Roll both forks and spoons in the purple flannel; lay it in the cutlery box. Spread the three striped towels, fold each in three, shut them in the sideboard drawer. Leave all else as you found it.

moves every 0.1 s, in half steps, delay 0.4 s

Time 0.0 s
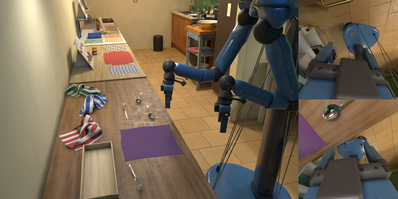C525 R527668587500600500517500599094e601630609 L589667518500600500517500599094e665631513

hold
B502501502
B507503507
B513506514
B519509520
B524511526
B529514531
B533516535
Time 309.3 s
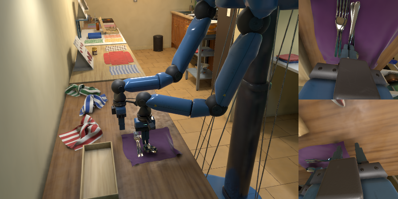C525 R460678539500600500481500598041e533615573 L493680506500600500597500523006e572623491

L504502501500494500500
L503500500500496500500
hold
hold
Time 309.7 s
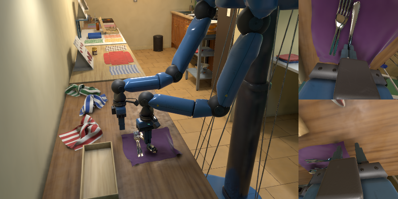C525 R460678539500600500481500598041e533615573 L495681507500600500593500536006e574624491

L500502500
L502504501
L502506501
L503508500
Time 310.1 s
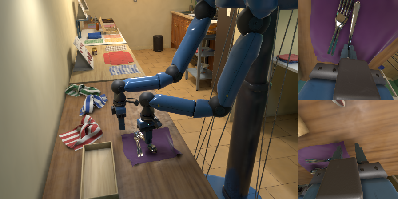C525 R460678539500600500481500598041e533615573 L496681507500600500592500539006e574624491

L503506500
L502504501
L502502501
hold
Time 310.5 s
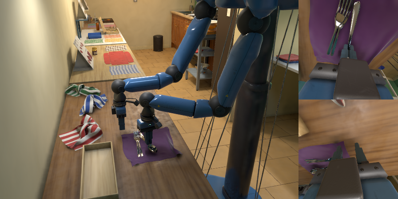C525 R460678539500600500481500598041e533615573 L496682507500600500592500539006e574624491

hold
hold
L500500500500500500510
L500500500500500500509
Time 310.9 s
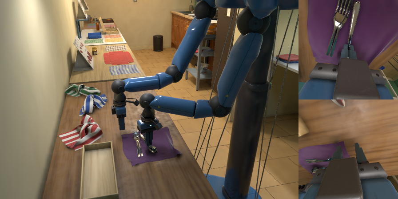C525 R460678539500600500481500598041e533615573 L496683507500600500592500539006e575624491

hold
hold
hold
hold
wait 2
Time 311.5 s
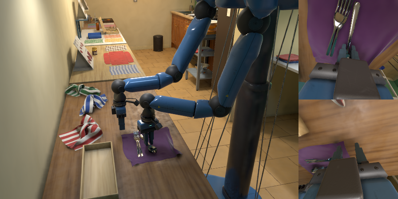C525 R460678539500600500481500598041e533615573 L496683507500600500592500539015e574624491

L500502500
L500506500
L500508500
L500508500
L500508500
L500506500
hold
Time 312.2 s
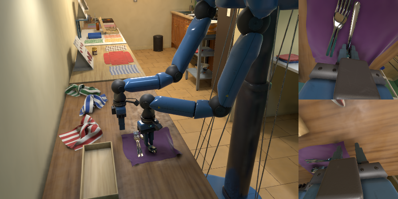C525 R460678539500600500481500598041e533615573 L496684507500600500592500539015e574624491

hold
L498500499500502500500
L497500498500504500500
L494500498500506500500
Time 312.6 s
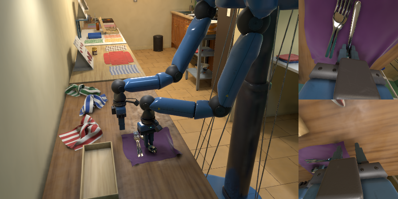C525 R460678539500600500481500598041e533615573 L496686507500600500592500539015e574624491

L490500497500508500500
L487500498500508500500
L488498499500508500500
L490498497500510500500
L490500497500510500500
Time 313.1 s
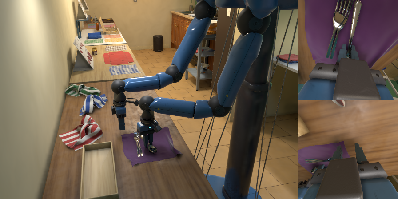C525 R460678539500600500481500598041e533615573 L495686507500600500593500536015e573624491

L491500498500506500500
L494500498500504500500
hold
hold
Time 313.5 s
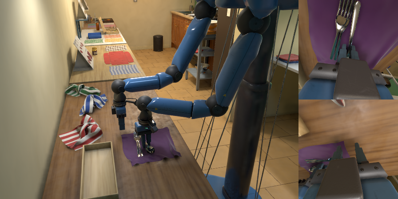C525 R460678539500600500481500598041e533615573 L493686506500600500595500530015e571623491

L500498500
hold
hold
hold
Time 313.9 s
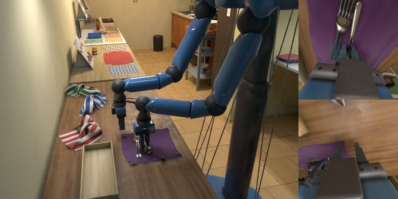C525 R460678539500600500481500598041e533615573 L491686506501600500596499526015e570623491

hold
L502498501
L502492501
L503482500
R500498497 L502466497500498500500
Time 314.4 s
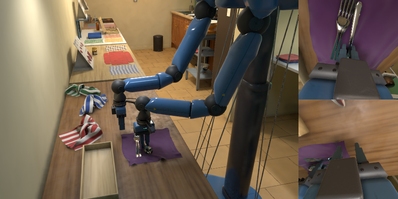C525 R460678539500600500481500598041e533615573 L491686506500600500596500526015e570623491

R502498494 L500454493500494500500
R503500490 L498462489500484500500
R503500490 L495476484500474500500
R502500491 L491486478500470500500
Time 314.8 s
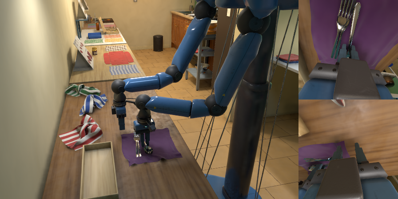C525 R460678539500600500481500598041e533615573 L492683506500600500596500527015e570623491

R502500491 L487490478500466500500
R502500491 L486494475500464500500
R502500491 L483494472500466500500
R503500492 L482494471500466500500
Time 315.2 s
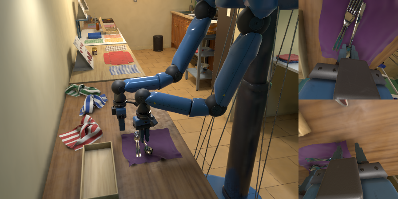C525 R461677537500600500481500598041e532614572 L491675503500600500591500541015e570623490

R502500494 L482496471500464500500
R502500494 L483498472500464500500
R502500491 L483498472498466499500
R503500492 L484498475498466499500
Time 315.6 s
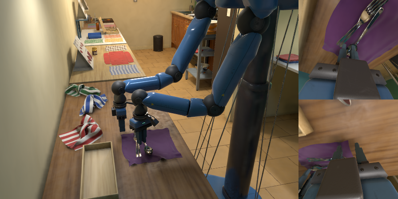C525 R461678535500600500481500598041e532614571 L487674497500600500577500563015e567622489

R502500494 L487498478500466500500
R502500494 L487500480499466502500
R502500494 L487502480499466502500
R502502494 L489504482500464500500
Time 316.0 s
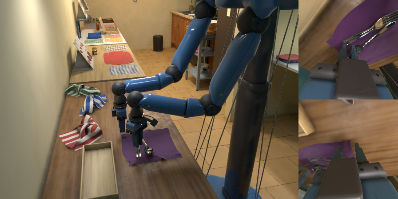C525 R461678533500600500481500598041e532614570 L483674491501600500557500582015e563621488

R502502494 L490506483500464500500
R502500494 L489506484500466500500
R500500493 L489508484500466500500
R500500493 L491510486500466500500
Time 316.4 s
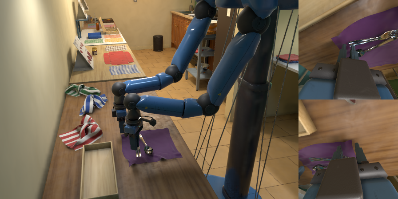C525 R462678532500600500481500598041e532614570 L480674486500600500533500594015e560620486

R502500494 L492512487500466500500
R502500494 L493510490499468502500
R501500496 L494510491499474502500
R502500497 L496508492500482500500
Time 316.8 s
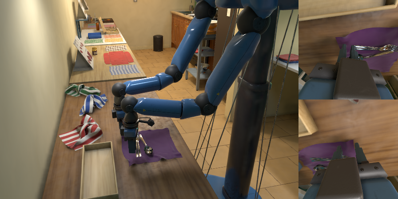C525 R462678530500600500481500598041e532613569 L478676482501600500503500600015e557618485

R501500498 L498504496500488500500
L498500499
R500500500
hold
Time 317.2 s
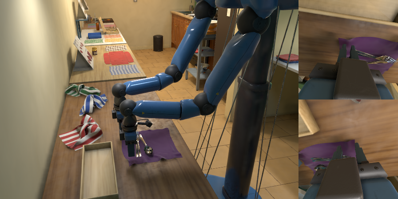C525 R462679529500600500481500598041e532613568 L476679480500600500483500598015e556618484

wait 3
R500502500500500500496 L500500500500500500525
R500508500 L499502502
R498514499 L497504500
R498518499 L497504500
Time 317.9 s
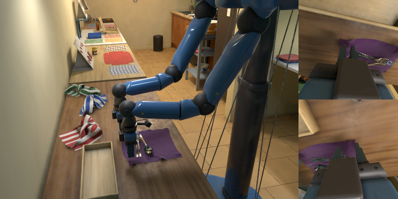C525 R462679529500600500481500598041e532613568 L476679480500600500480500598015e556618484

R498520499 L497504498
R498520499 L496506499
R498520499 L496506499
R500518500 L497504500
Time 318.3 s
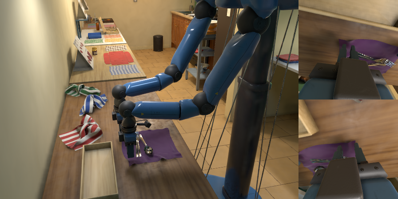C525 R462681529500600500481500598037e531613568 L476679480500600500480500598018e555618484

R498514499 L497502500
R498510499 L498502499
hold
L500500500
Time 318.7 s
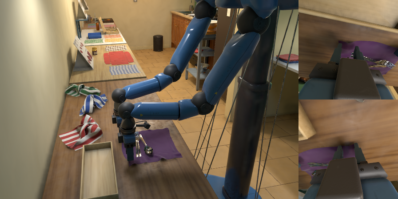C525 R462686529500600500481500598037e530612567 L475681480500600500480500598040e554617484

hold
hold
R502504501500500500496
R500504503
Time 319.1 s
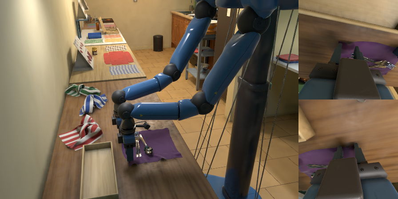C525 R461687529500600500481500598037e529611567 L474681480500600500480500598040e554617484

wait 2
R500504500502500501505
R502504501500500500505
R502504501500500500505
R500504503500500500505
R502504501500500500505
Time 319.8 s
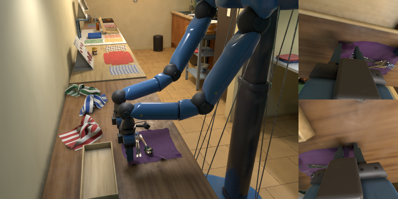C525 R461687529500600500481500598032e529611567 L474681480500600500480500598040e554617484

R502504501500500500505
R502504501501500498505
R502504501501500498505
R502504501500500500505
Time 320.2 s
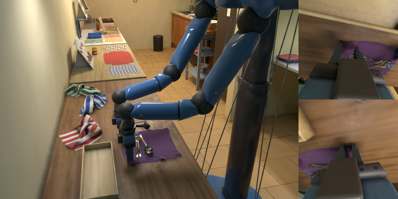C525 R461687529500600500481500598022e529611567 L474681480500600500480500598040e554617484

R502504501500500500505
R502504501500500500505
R502504501500500500505
R502504501500500500505
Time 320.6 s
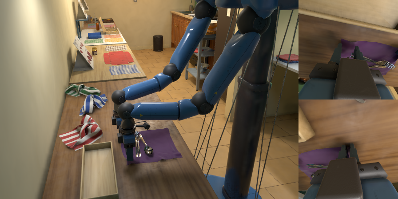C525 R461687529500600500481500598012e529611567 L474681480500600500480500598040e554617484

R502504501500500500505
R502504501500500500505
hold
hold
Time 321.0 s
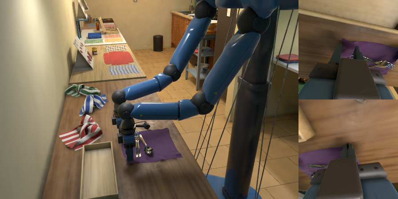C525 R461687529500600500481500598003e529611567 L474681480500600500480500598040e554617484

R500504503
R501504506
R501504506
R500504507
R500504507
R500504507
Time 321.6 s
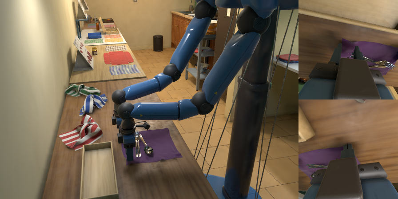C525 R461687529500600500481500598002e529611567 L474681480500600500480500598040e554617484

R501504508
hold
R501504506
R500504507
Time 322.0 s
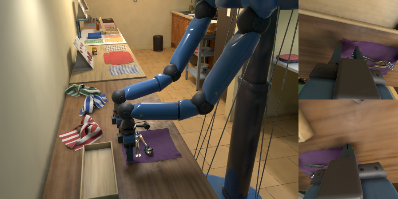C525 R461687530500600500481500598002e529612568 L474681479500600500480500598040e554617484

hold
hold
hold
hold
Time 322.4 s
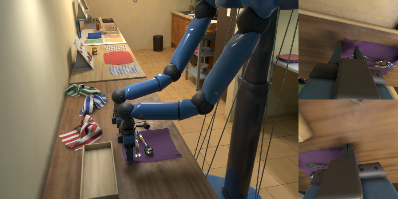C525 R461687531500600500481500598002e530612568 L474681480500600500480500598040e554617484

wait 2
L494502501
L489504504
L482508507
L482512507
L488512503
L494514501
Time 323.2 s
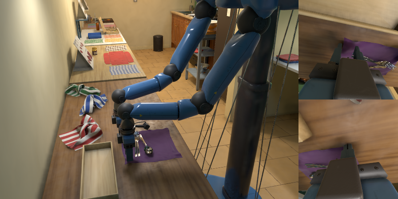C525 R461687531500600500481500598002e530612568 L474682480500600500480500598040e553617484

L499516502
L500516500
L500512500
L500508500
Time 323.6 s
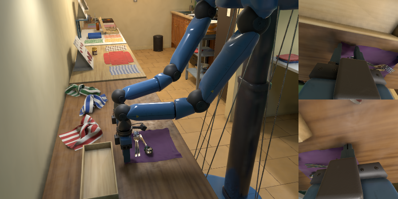C525 R461687531500600500481500598002e530612568 L471684481500600500480500598040e550615484

hold
hold
L500504500500500500496
L499504502
